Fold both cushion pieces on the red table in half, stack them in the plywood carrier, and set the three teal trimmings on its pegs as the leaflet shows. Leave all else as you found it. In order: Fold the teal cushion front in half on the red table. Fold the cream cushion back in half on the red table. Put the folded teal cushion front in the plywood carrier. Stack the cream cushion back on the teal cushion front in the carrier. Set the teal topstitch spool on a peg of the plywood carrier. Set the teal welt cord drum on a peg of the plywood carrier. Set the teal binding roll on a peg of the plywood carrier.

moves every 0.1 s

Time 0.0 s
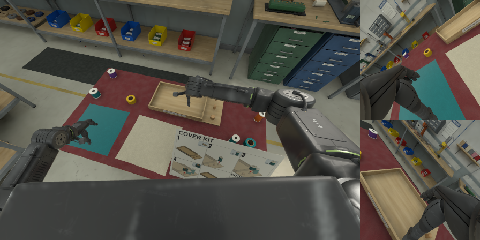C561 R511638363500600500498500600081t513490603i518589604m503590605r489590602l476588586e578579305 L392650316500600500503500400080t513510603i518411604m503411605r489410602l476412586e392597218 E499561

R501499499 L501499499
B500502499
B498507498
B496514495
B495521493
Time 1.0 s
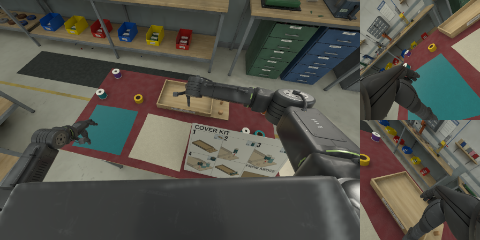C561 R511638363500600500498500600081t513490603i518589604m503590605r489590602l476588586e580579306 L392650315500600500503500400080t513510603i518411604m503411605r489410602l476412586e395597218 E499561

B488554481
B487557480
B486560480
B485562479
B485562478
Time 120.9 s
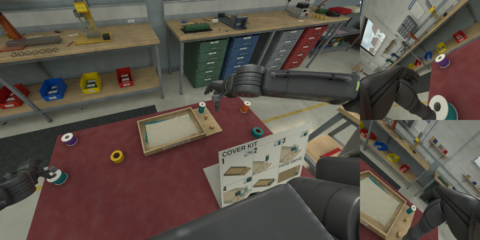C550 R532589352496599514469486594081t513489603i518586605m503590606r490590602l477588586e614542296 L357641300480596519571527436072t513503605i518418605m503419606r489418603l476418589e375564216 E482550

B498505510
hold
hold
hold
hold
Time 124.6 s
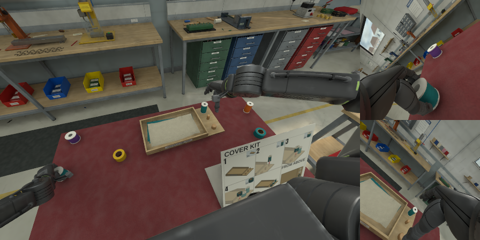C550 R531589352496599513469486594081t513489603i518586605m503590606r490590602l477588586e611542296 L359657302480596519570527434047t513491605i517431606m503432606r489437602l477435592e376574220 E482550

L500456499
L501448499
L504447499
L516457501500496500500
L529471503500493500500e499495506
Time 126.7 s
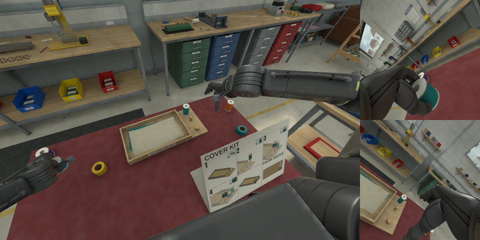C550 R532589352496599513469486594081t513489603i518586605m503590606r490590602l477588586e609542297 L371636304478596516577527442047t512491605i517432605m503432605r489437602l477436592e373566215 E482550

Lt502488499i500506500 B512460436
B512456430
B513453426
B514451423
B514450422
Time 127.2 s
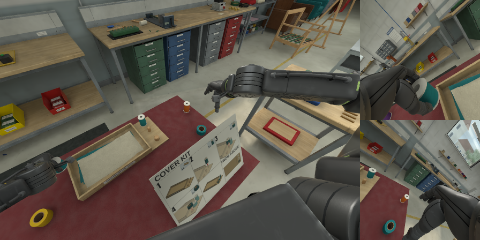C550 R531589352496599513469486594081t513489603i518586605m503590606r490590602l477588586e607542297 L371635303478596516577527442047t513491605i518432605m503432606r489437602l477436592e372566213 E482550

B514451422
B513453425
B513455429
B512459435
B511463442
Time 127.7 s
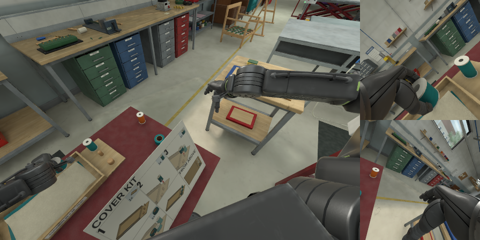C550 R531589351495599513469486594081t513489603i518586605m503590606r490590602l477588586e608542296 L371635303478596516577528442047t513491605i518432605m503432606r489437602l477436592e371566214 E482550

B509469451
B508475460
B506482470
B504488481
hold
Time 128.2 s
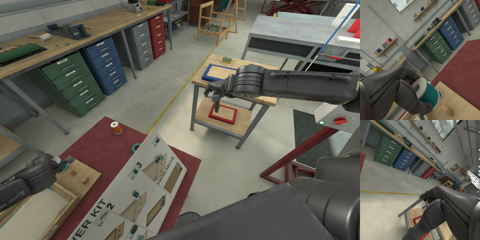C550 R531589351495599513469486594081t513489603i518586605m503590606r490590602l477588586e610542295 L370635303478596516577528442047t513491605i518432605m503432606r489437602l477436592e373566217 E482550

hold
Lt499488499
hold
hold
hold
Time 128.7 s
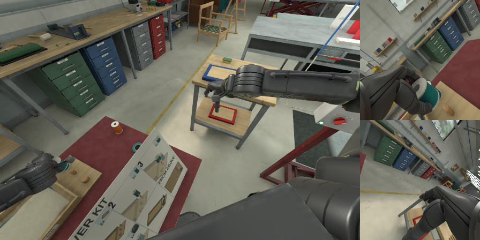C550 R531589352496599513469486594081t513489603i518586605m503590606r490590602l477588586e612542296 L371635304478596516577527442047t512491605i518432606m503432606r489437602l477436592e374566219 E482550

hold
hold
hold
L501510500500500499500
L502521502
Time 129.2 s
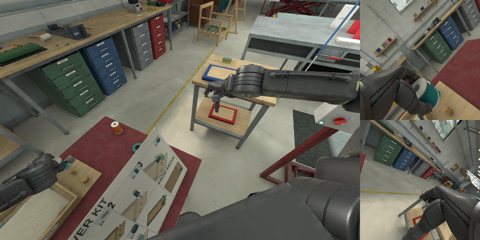C550 R531589352496599514469486594081t513489603i518586605m503590606r490590602l477588586e611542296 L371637304479596516577527442047t512491605i518432606m503432606r489437602l477436592e374566219 E482550

L503530503500500498500t501488499
L502531503
L501527501
L501520500
L500516499
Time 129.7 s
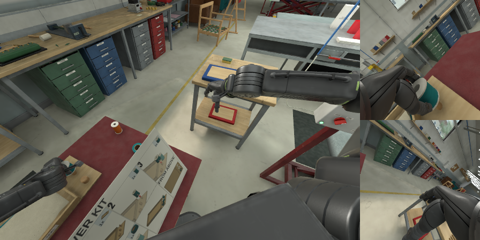C550 R531589352496599513469486594081t513489603i518586605m503590606r490590602l477588586e611542296 L371649305480597516577526442047t512491605i518432606m503432606r489437602l477436592e375572223 E482550

L501514499
L500515499
L501517499
L501518499
L501517499
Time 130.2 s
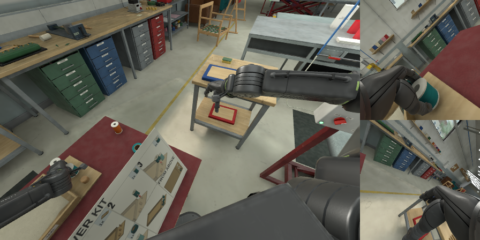C550 R531589352496599513469486594081t513489603i518586605m503590606r490590602l477588586e611542296 L371656305480597516577526442047t512491605i518432606m503432606r489437602l477436592e377576225 E482550

L500512499
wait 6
L500500499
hold
hold
Lt501494500i500503500m500502500
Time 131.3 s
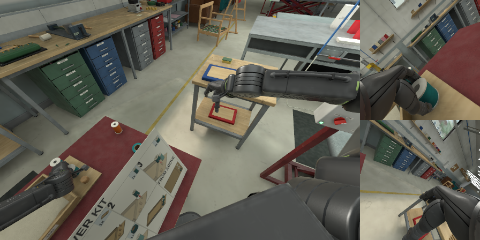C550 R531589352496599513469486594081t513489603i518586605m503590606r490590602l477588586e611542296 L371658305480597516577526442047t512491605i518432606m503432606r489437602l477436592e377578226 E482550

Lt500501500i500501500m500501500
Li500499500m500499500r500499500l500499500
Lt500501500i500498500m500498500r500498500l500498500
Lt500501500i500497500m500497500r500497500l500497500
Lt500502500i500497500m500497500r500496500l500496500
Lt500507500i500494500m500493500r500488500l500491500
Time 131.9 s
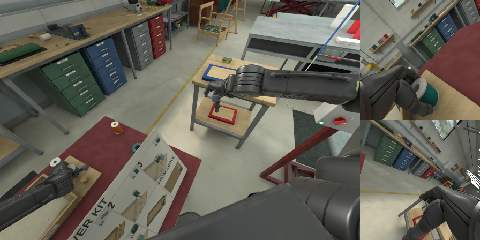C550 R531589352496599513469486594081t513489603i518586605m503590606r490590602l477588586e611542296 L371658305480597516577526442053t512494605i518428606m503428606r489434602l477433592e377578226 E482550

Lt500506500r500488500l500488499
Lt500503500
hold
hold
Lm501499500
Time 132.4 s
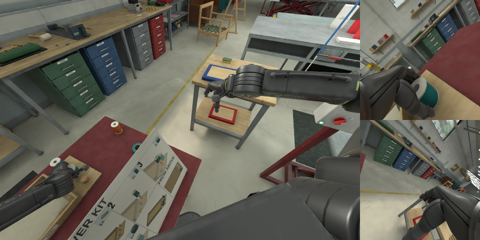C550 R531589352496599513469486594081t513489603i518586605m503590606r490590602l477588586e611542296 L371658305480597516577526442063t512499605i518423606m503424606r489422602l477421590e377578226 E482550

Lm501499499
hold
hold
Lm500498500
hold
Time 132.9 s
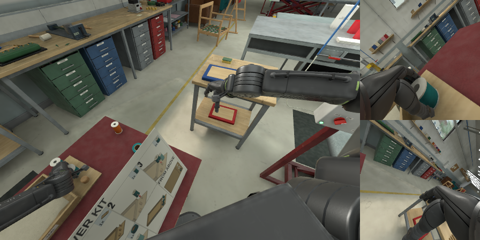C550 R531589352496599513469486594081t513489603i518586605m503590606r490590602l477588586e611542296 L371658305480597516577526442063t512499605i518423606m504423605r489422602l477421590e377578226 E482550

L500494499
L500484499
L500470499e494484494
L501456499m499499500e492477490
L509453504499503499500i500499500m499498500e493478493
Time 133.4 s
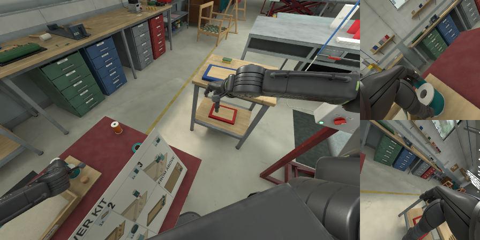C550 R531589352496599513469486594081t513489603i518586605m503590606r490590602l477588586e611542296 L372650305480597516577526442063t512499605i518423606m504422605r489422602l477421590e376573224 E482550

L525462512498508498500m500499500e496486501
L541475521496512498500t500501500i500499500r500499500l500499500
L551488526495515497500
L556495529495517497500t500501500i500499500r500499500l500499500
L558499529494518496500
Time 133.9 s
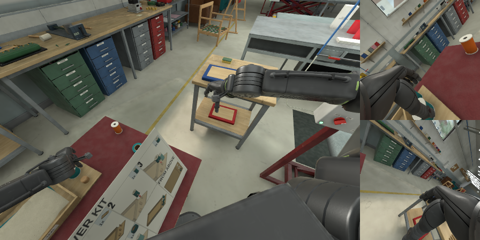C550 R531589352496599513469486594081t513489603i518586605m503590606r490590602l477588586e611542296 L387640313486598514568520429065t512500605i518422606m504421605r489421602l477421590e376572229 E482550

L559500528494518497500t500501500i500498500m500499500r500498500l500498499e510509536
L559500528495518497500e512508538
L559501529495518496500t500502500i500498500m500498500e515508540
L558500529495518496500m500499500e517507540
L558500529494518496500m500499500r500499500l500499500
